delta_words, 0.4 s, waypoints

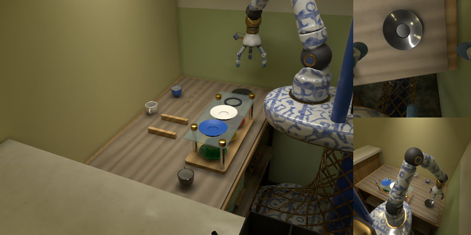R 329 635 1499, -1 100 -2, 94 2 35, 125, tips 0 -70 147, 61 35 147, -61 35 146. Base. Camera 839, -4 53 85, 100 7 0

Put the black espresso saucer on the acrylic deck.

R right 0 tipaway 0i499500500m500500500 B499468500
